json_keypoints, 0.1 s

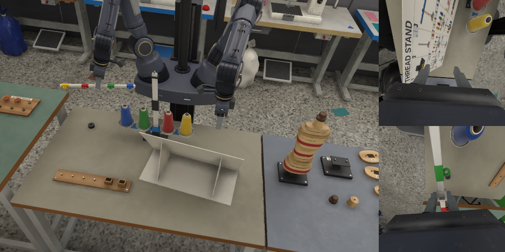R 270 -359 247, 6 -24 -97, 98 22 0, 24. L 478 223 318, 0 0 -100, -100 0 0, 60. Base. Camera 1329 175 1099, -71 -6 -70, -14 99 6
{"right": {"points": [263.0, -330.0, 363.8, 248.2, -363.3, 247.4, 291.1, -353.7, 247.5]}, "left": {"points": [477.7, 222.0, 437.6, 437.3, 222.6, 317.7, 517.7, 222.4, 317.5]}, "base": [0.0, 0.0, 0.000]}

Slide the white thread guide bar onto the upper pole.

{"right": {"points": [293.5, -325.7, 387.2, 297.5, -356.3, 270.8, 315.5, -347.5, 270.9]}, "left": {"points": [477.9, 222.1, 437.6, 437.3, 222.6, 317.7, 517.7, 222.4, 317.5]}, "base": [0.1, 0.1, 0.000]}
